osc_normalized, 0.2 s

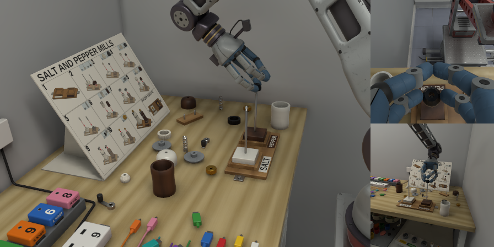R 603 -315 1034, -73 0 -68, -1 100 1, 0, tips 19 -5 146, 18 8 146, -18 17 146, -18 -20 147. Base. Camera 435 616 1376, 34 -83 -44, -93 -36 -6

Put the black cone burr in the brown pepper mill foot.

[0.000, -0.001, -0.203, 0.000, 0.000, 0.000, 1.00, 0.000, 0.000, 0.000, 0.000, 0.000, 0.000, 0.000, 0.000, 0.000, 0.000, 0.000, 0.000, 0.000, 0.000, 0.000]
